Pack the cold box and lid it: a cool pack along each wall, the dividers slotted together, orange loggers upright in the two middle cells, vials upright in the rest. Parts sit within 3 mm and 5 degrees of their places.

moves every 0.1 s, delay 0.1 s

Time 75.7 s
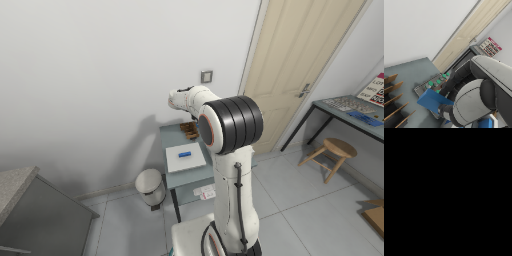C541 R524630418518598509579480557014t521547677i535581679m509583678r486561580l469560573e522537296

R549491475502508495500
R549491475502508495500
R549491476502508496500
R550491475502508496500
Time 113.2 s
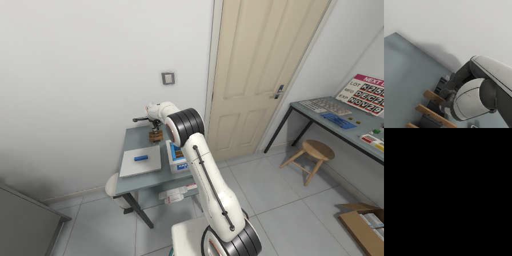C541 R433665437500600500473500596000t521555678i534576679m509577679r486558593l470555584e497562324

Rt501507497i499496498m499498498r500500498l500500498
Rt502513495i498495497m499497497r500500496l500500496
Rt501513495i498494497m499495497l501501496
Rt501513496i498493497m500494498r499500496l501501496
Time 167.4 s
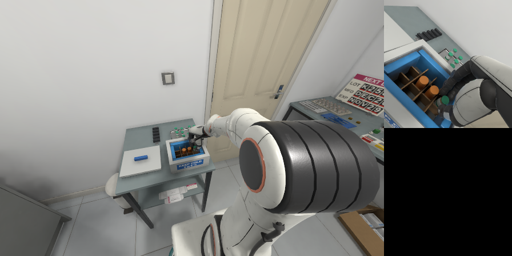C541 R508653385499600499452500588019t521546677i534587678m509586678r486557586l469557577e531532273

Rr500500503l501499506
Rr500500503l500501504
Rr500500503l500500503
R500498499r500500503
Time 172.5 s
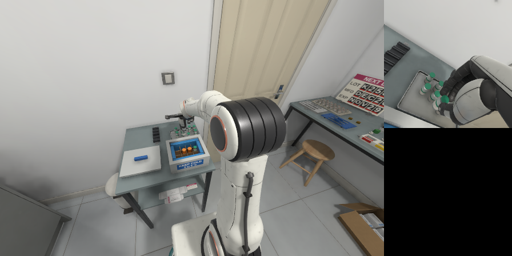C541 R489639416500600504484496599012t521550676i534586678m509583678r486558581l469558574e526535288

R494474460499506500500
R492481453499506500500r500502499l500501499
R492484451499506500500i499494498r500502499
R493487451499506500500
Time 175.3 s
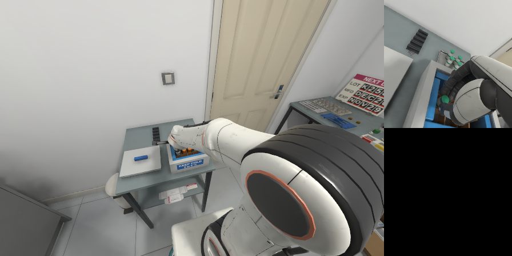C541 R482653377497600502496498600013t521550677i534585678m509582677r486561579l469560572e532532268

R501499499t500499500m500502500
hold
hold
hold
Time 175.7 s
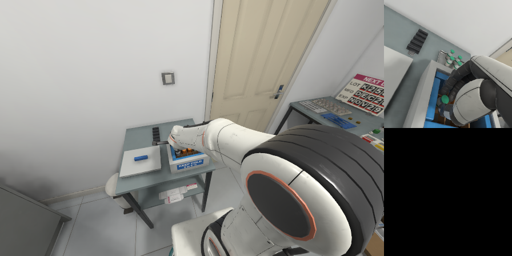C541 R482653377497600502496497600016t521548677i534588678m509585677r486561579l469560572e532532268

hold
hold
R500500501
hold
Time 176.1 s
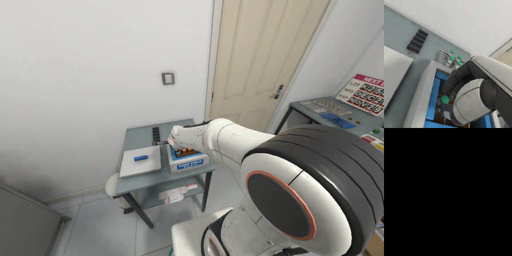C541 R482653377497600502496497600017t521548677i534588678m509585677r486561579l469560572e532532268

hold
hold
R501489499
R501478501500501499500t500498500i500502500m500502500
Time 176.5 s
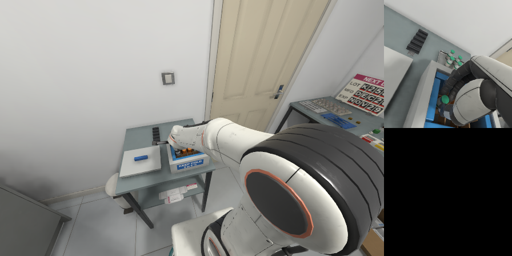C541 R482652377497600502496498600017t521548677i534588678m509585677r486561579l469560572e532532267

R504475512500505498500t500496500i500503500m500503500r500499501l500499501
R508479524499508498500i500501500m500504500r501496504l500497504
R511484536499510497500r501497509l501496506
R513486543499510497500r500500507l501499506
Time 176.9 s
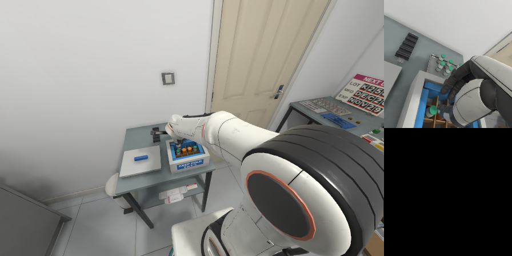C541 R484643385499600502505498600023t521545677i534589678m509588677r486558582l468557575e532532268

R514487546500511496500r499499505l501500504
R515487547500511496500t500499500r499500503l501500502
R514488546500512496500r500500503l500500502
R514490546501512496500r500500503l500500502
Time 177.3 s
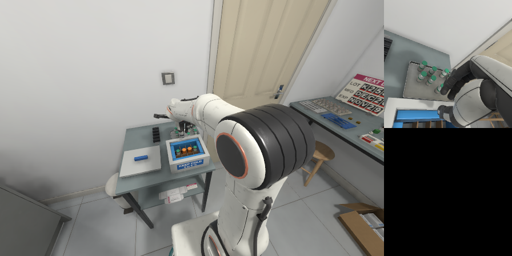C541 R491638404504600499521500598023t521544677i534589678m509589677r486558589l469556580e525534282

R513499542501513495500r500500503l500500502
R512510537501514495500l501500502
R508524527501513495500r500499502l501500502
R506533517501511495500
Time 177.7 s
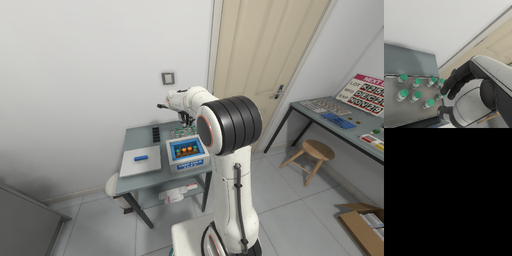C541 R496642422511599497542499591024t521544677i534589678m509589677r486558593l469556583e517541303

R503531507501508497500l501499501
R501523501501506498500l501499501
R500511499
R500504499
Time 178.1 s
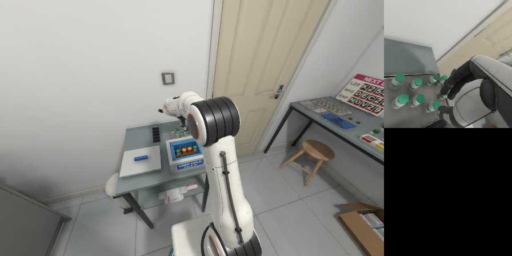C541 R497652424513599496551497586024t521544677i534589678m509589677r486557594l470555584e514545309

hold
hold
R500500498
R500504497
R500513497
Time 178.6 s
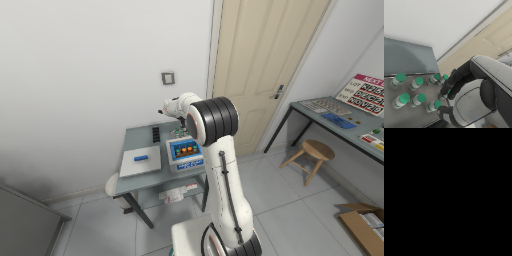C541 R497652424514599496550496586024t521544677i534589678m509589677r486557594l470555584e513545310

R501521498t500504500i500498501m500498501
R501518499t500506500i500496501m500496501
R501510499i500495500m500495500
Rt500505500i500493500m500494500
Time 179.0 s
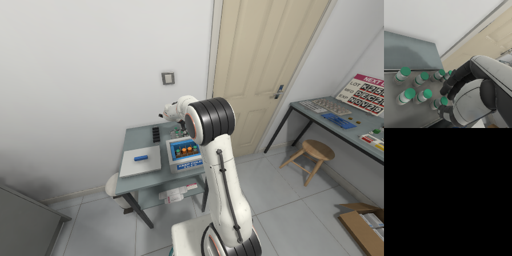C541 R497660424514599496550497586017t521548677i534586679m509586678r486557594l470555584e512547312

Rt500505500i500493500m500494500
Rt501500500i500499500m500494500
Rt501505498i499498498m500499498
Rt501510497i499497498m499499498r500501497l500501498
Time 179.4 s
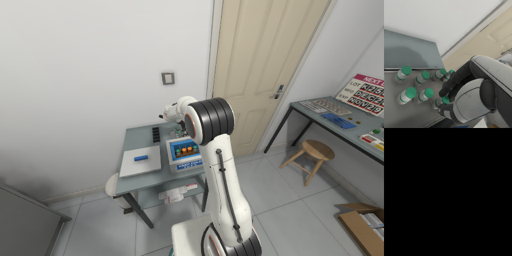C541 R497660424514599496550496586013t521547678i534583679m509581679r486557594l470555584e512547312

Rt501512496i499495498m499499498r500500496l501500496
R501497499t500508498r500500496l501501496
R501488499500501500500m500497499r500500496l501501496
R501476499500503500500r500500496l501501496
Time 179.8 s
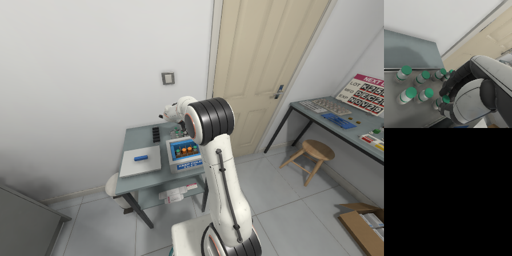C541 R497660424514599496550496586011t521551676i534584678m509582678r486557590l470556581e512547312

R501464498501508500500t501508498r500501496
R501458495502513501500r500501496l500501497
R501459487502516501500t501509497i498494498r500501496l500501497
R501464478501518501500t501510497i498493498m500496498r499501496l500501497
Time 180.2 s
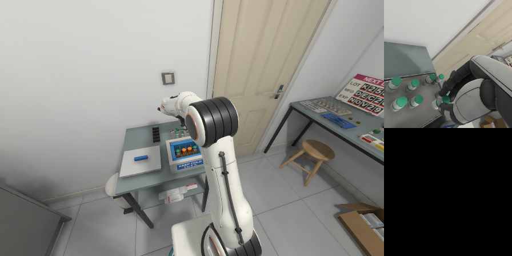C541 R497644422512599497562495578011t521550677i534583678m509582678r486557585l470558576e513543307

R501471470501518500500r499501496l500501497
R502475463501518500500r499501497
R502477458501518500500
R502477458501519500500m500497499r500502499l500501499
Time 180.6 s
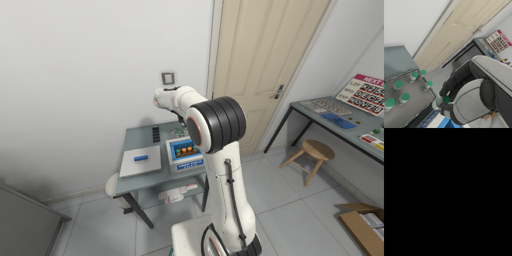C541 R497632409510599497581494558011t521551676i534583678m509582677r486558580l469559573e515539298

R501482463500519501500
R502490469500518501500
R502504474500517500500r499502499
R502515479500516500500
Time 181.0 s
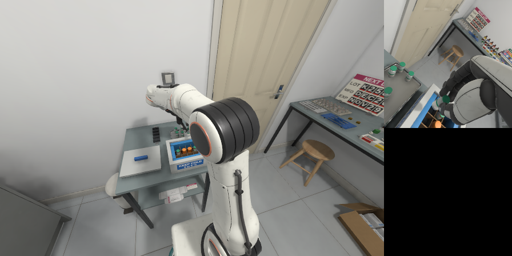C541 R497626394507600498594494534011t521551676i534583678m509582678r486560580l469560572e516538294

R501521488500513500500
R501520495500509500500
R501512498499505500500
hold
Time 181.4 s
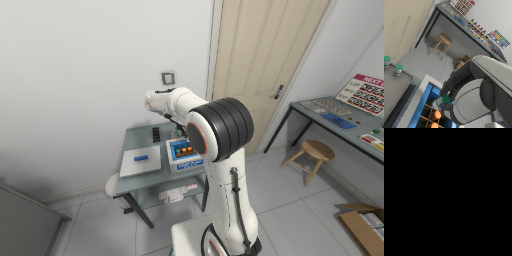C541 R497634390507600498598494518011t521551676i534583678m509582678r485561579l469560572e513539297

R501499499
hold
hold
R501500498503499500500
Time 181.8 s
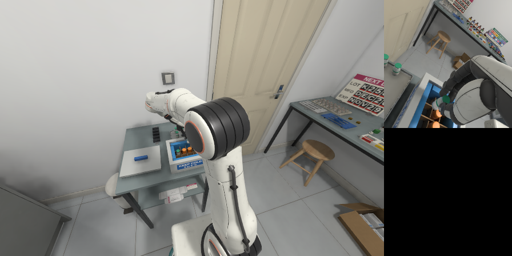C541 R497634390507600497598494517011t521551676i534583678m509582678r485561579l469560572e513539297

R500501497506497500500
R499500496507497501500
R499502497506497501500
R500510498
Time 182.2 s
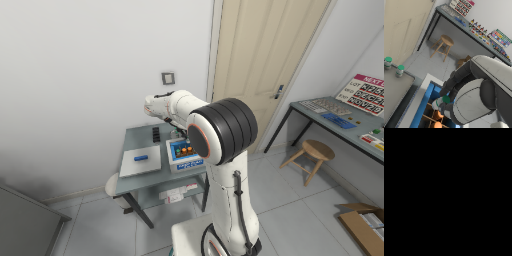C541 R496635389506600506598493521011t521551676i534583678m509582678r485561579l469560572e515537293

R501518499
R501522499
R501523499
R501523499
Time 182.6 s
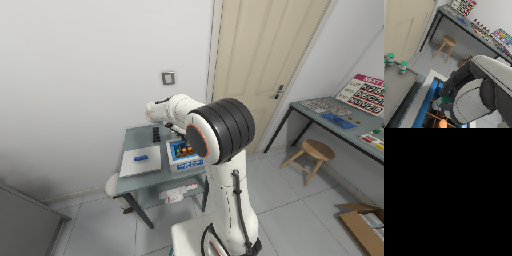C541 R496645389506600507597493521011t521551676i534583678m509582678r485561579l469560572e513539295

R501521500
R501516499
R501512499
R501507499
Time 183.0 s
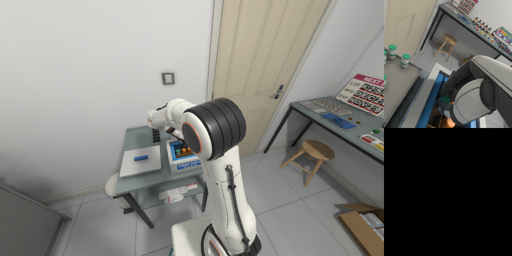C541 R497652389506600507597493521011t521551676i534583678m509582678r485561579l469560572e512540298

R501504499t500507498i499494498m500498499
R501501499t500502500i500498500m500499500
Rt500499500i500501500m500501500
Rt500499500i500502500m500501500
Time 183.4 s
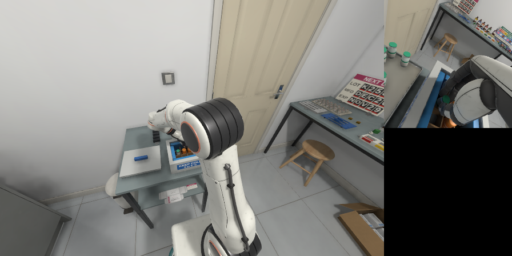C541 R496654389506600507597493521013t520549677i534584679m509583678r485561579l469560572e511540298

Rt500499500i500502500m500502500
Rt500498500i500502500m500503500
R501499499501500500500
hold
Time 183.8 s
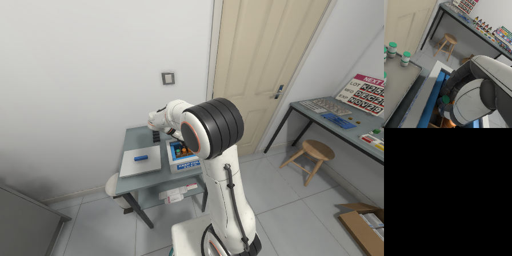C541 R496654389506600507597493521017t520548677i534586679m509585678r485561579l469560572e511540298

Rr500499502l500499502
Rt501500500r501499502
Rr501497509l500497507
Rr501499506l500498504
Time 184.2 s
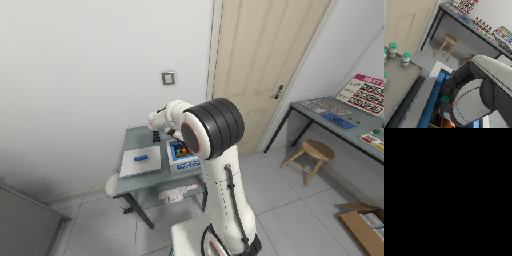C541 R496654389506600508597493521018t521547677i534587679m509586678r486560581l468559574e511540298

Rr500499504l501498507
Ri500500499r499500503l502499505
R501498500l502499505
R501496500r500500503l501499503
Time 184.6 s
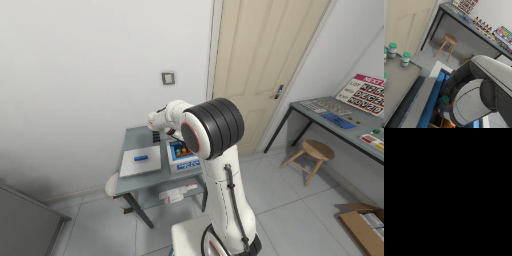C541 R496654389506600508597493521018t521547677i534586678m509586678r486558589l470556582e511540298

R501494499r500500503
R501492499r500500503l500500501
R500487499l500500501
R500483501t500497500i500502500m500503500r500499502
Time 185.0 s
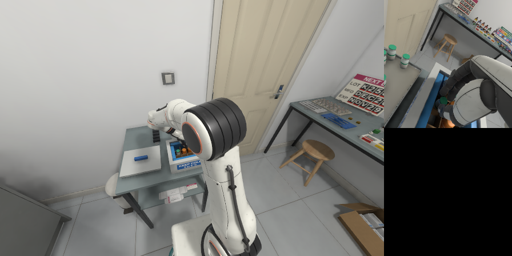C541 R496650389506600508597493521018t521547677i534587678m509586678r486558592l469555584e512539297

R498480506499497500500
R494480514499493500500
R486485529499489500500
R480492541499487500500
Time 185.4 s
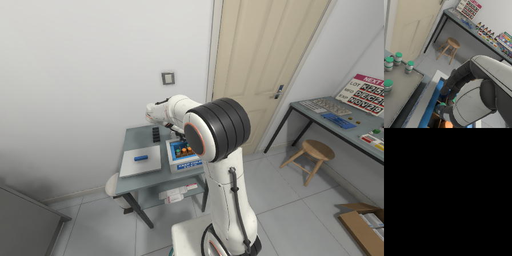C541 R494643394505600507596493528023t521544677i534589678m509589678r486557593l469555585e513539296

R478496547499486500500
R477496548499486501500
R477495547499486501500
R477495546500485501500
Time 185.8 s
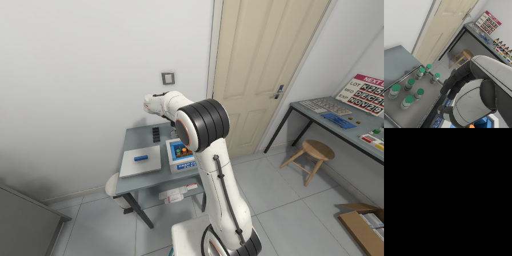C541 R483641416504600504587494549023t521544677i534589678m509589678r486557593l469555585e506547309

R478497545500484501500
R480500542500484501500
R484511534500486501500
R488521526500487501500
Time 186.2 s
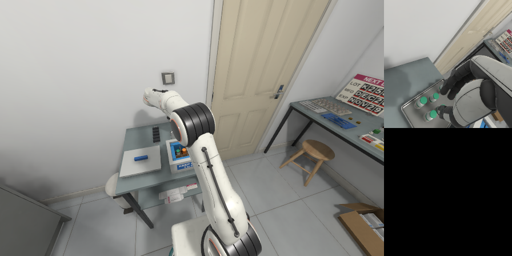C541 R474642434504600502573496568023t521544677i534589678m509589678r486557593l469555585e502555319

R494526514501490501500
R498522505501492501500
R500513500
hold
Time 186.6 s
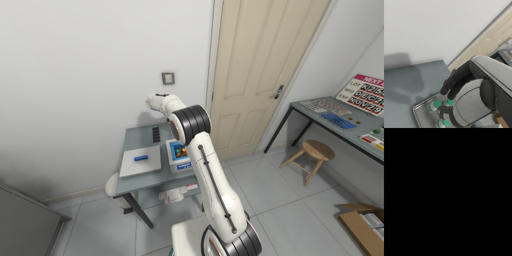C541 R472651438503600501565497576023t521544677i534589678m509589678r486557593l469555585e501558322

R502500499501500501500
hold
hold
R501500500
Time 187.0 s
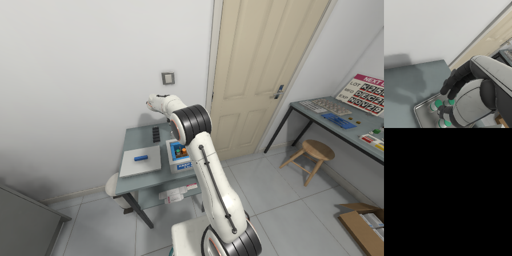C541 R472651438503600502565497576023t521544677i534589678m509589678r486557593l469555585e501557322

R502503500
R502514500
R502523500t500504500i500498500m500497500
R501520499t500506500i500496500m500495500
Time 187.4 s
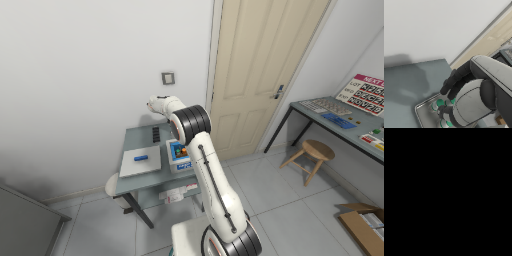C541 R473657439503600502565497576023t521545677i534588678m509589678r486557593l469555585e501559323

R501509499
Rt500505500i499496500m500495500
Rt501500500i499500500m500495500
Rm500495500
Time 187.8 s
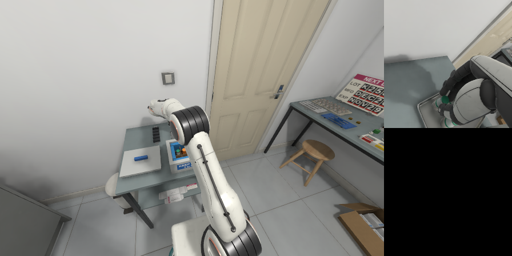C541 R473660439502600502565496576014t521549677i534585678m509583678r486557593l469555585e500560324

Rt501505498i500498499m500499499
Rt500510497i500496499r500500497l501501497
Rm500500498r500500496l501501496
R501497499m500498499r500500496
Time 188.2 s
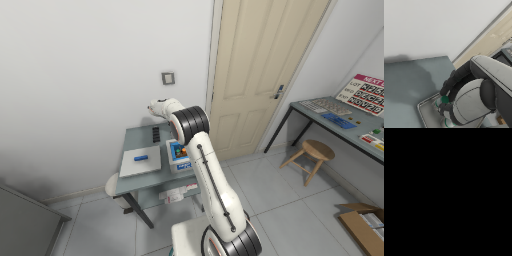C541 R473660439502600502565497576013t521550676i534586678m509583678r486557592l470556583e500560324

R501487499m500496499r500500496l501501496
R501474498501502500500i499495499r500500496
R503460493501505500500r500501496l501501497
R505456485501508500500t501508498m499496498r500501496l500501497
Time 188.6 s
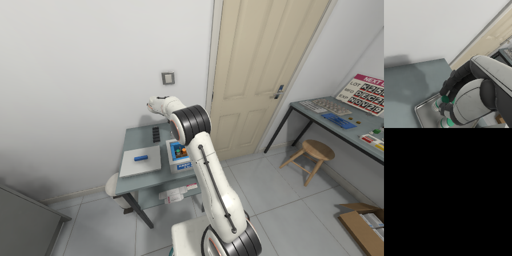C541 R473650438503600503567496574012t521551676i534585678m509583678r486557586l470557578e501557321

R509461473502511500500t501509498i499494498r500501496l500501497
R513471461502513500500r500501496l500501497
R516477453502513500500r499501496l500501497
R517478451502513499500l500501497
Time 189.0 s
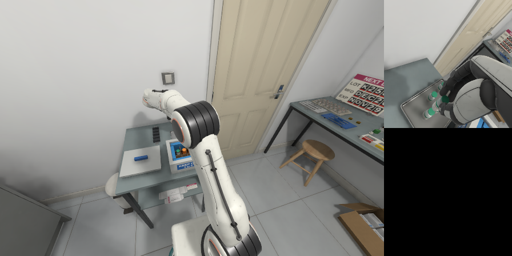C541 R477637425502600507578494563012t521551676i534585678m508582678r486558582l470558575e504550313

R517479449501512499500r499502498
R517479449501512499500
R517480449501513499500
R517483450500513499500
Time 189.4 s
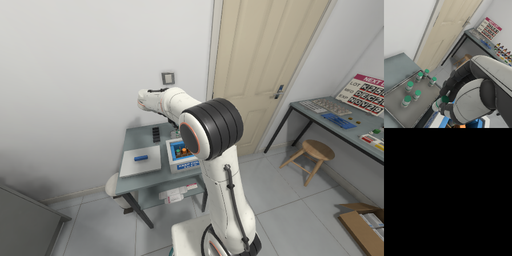C541 R484627402504599511589491545012t521551676i534585678m508582678r485560580l469559572e513538294

R514497457500513499500
R512511466501513499500
R507521479500511499500
R504522491500507499500
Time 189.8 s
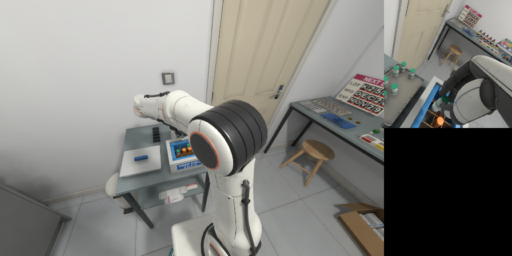C541 R488630388506599513595490528012t521551676i534585678m508582678r485560580l469559572e515536289

R502516498499504500500
hold
R501499499
hold
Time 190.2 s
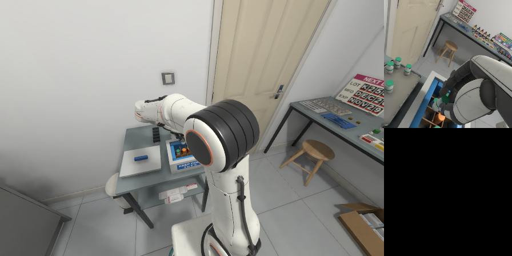C541 R489634387507599512596490525012t521551676i534585678m508582678r485560580l469559572e514537290

hold
hold
R498501498503499498500
R495504497505498497500
R496512497504498498500
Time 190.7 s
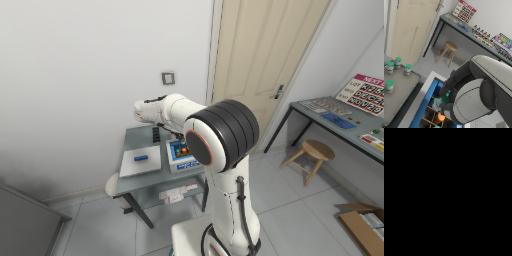C541 R488634387509599515596488526012t521551676i534585678m508582678r485560580l469559572e513537290

R500519499
R502522500
R501522500t502509498i498494498r500501499
R501522499
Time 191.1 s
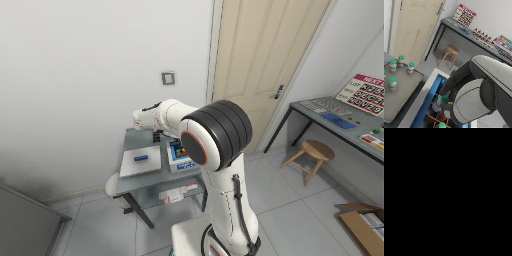C541 R487643387510598517595486527012t521551676i534585678m508582678r485560580l469559572e511538292

R501521499
R501517499
R501512499
R501508499
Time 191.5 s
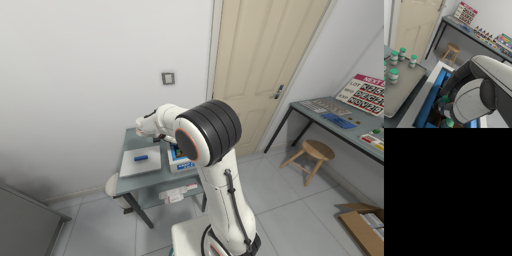C541 R487651387510598517595486527012t521550677i533585678m508582677r486561579l469559572e508540295

R501505499t501507498i499495498m500498499
Rt500502500i500498500m500499500
Rt500499500i500501500m500501500
Rt500499500i500501500
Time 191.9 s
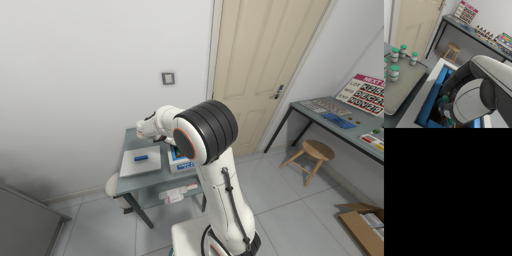C541 R487653386510598517595486527013t521550677i534586678m508582678r486561579l469559572e508540296

Rt500498500i500502500m500502500
Ri500502500m500502500
Rm500502500
R501499500t500498500r500499502l500499502
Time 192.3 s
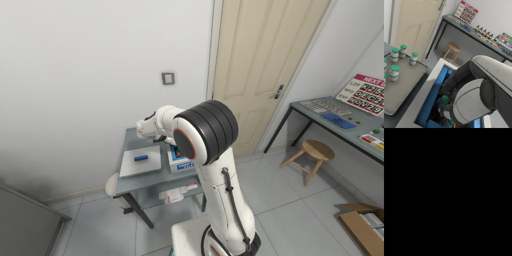C541 R487653386510598517595486527017t521548677i534588678m508584678r486561579l469559572e508540295

Ri500499500
Ri500498500r500497508l501497507
Rm500501500r500498506l501498505
Rt501500499l502497505
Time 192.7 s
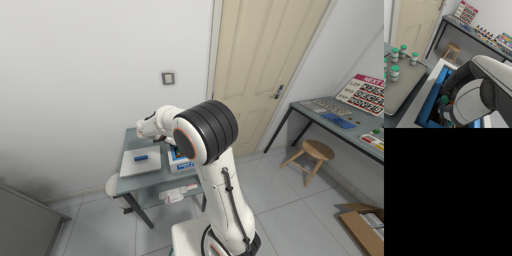C541 R487653387510598517595486527019t521546677i534587678m508586678r486558584l469557577e508540296

Rr500500503l501498504
Rr500500503l501498504
R501498499r500500503l500500503
R501496499r500500503l500500502
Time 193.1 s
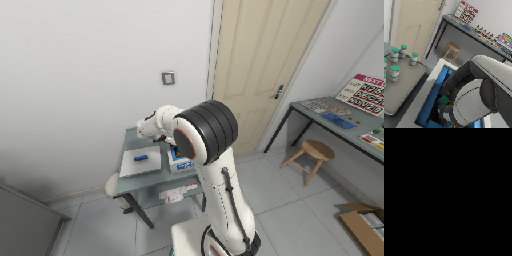C541 R487653387510598517595486527019t521546676i534586678m508586678r486558589l470554582e508540295

R501494499r500500503l500501502
R501492500r500500503
R501488500
R501484501t500498500i500503500m501503500
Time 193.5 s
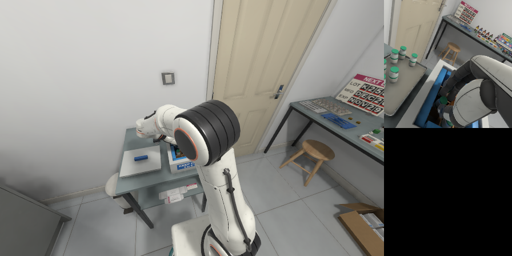C541 R487651387509598517595486527019t521546676i534586678m508586678r486558593l469555584e509539294

R499483508500496500500
R496484518500492499500
R493486528499487498500
R490486535498484498500
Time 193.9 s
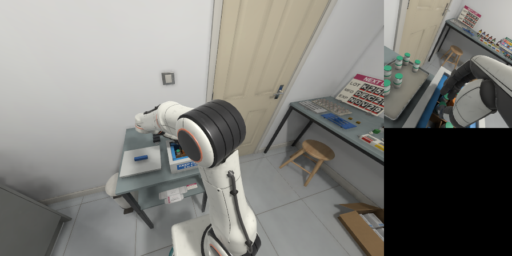C541 R486644392509598517593485535024t521544676i534589678m509589678r486558593l469555584e510539295

R490486538498482498500
R490486539499482498500
R490487537500482499500
R491489533500482499500
